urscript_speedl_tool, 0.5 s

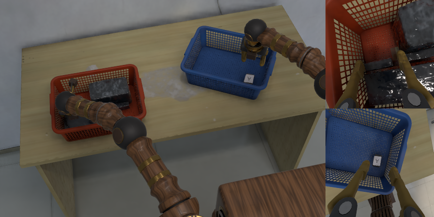R 284 1092 1046, 13 94 30, 93 -1 -37, 51. L -377 1191 911, -11 86 51, 98 1 21, 84. Camera 1239, -4 80 60, 100 4 0

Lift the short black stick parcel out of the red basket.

speedl(in_tool([0.000, 0.000, 0.000, 0.00, 0.00, 0.00]), a=5) # right
rq_move(126) # right
speedl(in_tool([-0.007, 0.003, 0.019, 0.00, 0.00, 0.00]), a=5) # left
rq_move(42) # left
